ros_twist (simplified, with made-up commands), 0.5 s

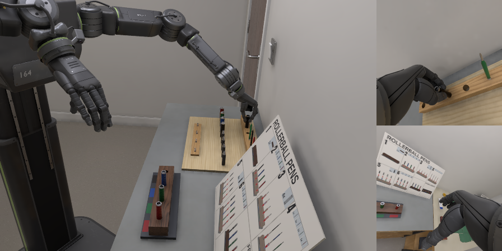R 510 -147 349, 0 0 -100, 100 0 0, 81, tips 13 -10 103, 18 89 104, 3 90 105, -11 90 102, -24 88 86. L 538 562 73, 0 0 -100, -69 -72 0, 6, tips 12 -30 105, 20 -47 106, 5 -50 105, -8 -34 52, -17 -33 47. Base. Camera 977 -480 616, -51 73 -46, 81 58 2

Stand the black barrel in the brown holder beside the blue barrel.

right_twist: {linear: {x: 0.000, y: 0.000, z: 0.000}, angular: {x: 0.00, y: 0.00, z: 0.00}}
right_gripper: {position: 0.081}
right_thumb: {thumb_x: 0.000, thumb_y: 0.000, thumb_z: 0.000}
right_index: {index_x: 0.000, index_y: 0.000, index_z: 0.000}
right_middle: {middle_x: 0.000, middle_y: 0.000, middle_z: 0.000}
right_ring: {ring_x: 0.000, ring_y: 0.000, ring_z: 0.000}
right_little: {little_x: 0.000, little_y: 0.000, little_z: 0.000}
left_twist: {linear: {x: 0.001, y: 0.001, z: 0.021}, angular: {x: 0.00, y: 0.00, z: 0.00}}
left_gripper: {position: 0.000}
left_thumb: {thumb_x: 0.000, thumb_y: -0.002, thumb_z: -0.002}
left_index: {index_x: 0.000, index_y: 0.000, index_z: 0.000}
left_middle: {middle_x: 0.000, middle_y: 0.000, middle_z: 0.000}
left_ring: {ring_x: 0.000, ring_y: -0.001, ring_z: -0.006}
left_little: {little_x: 0.000, little_y: -0.003, little_z: -0.004}
cmd_vel: {linear: {x: 0.000, y: 0.000}, angular: {z: 0.000}}
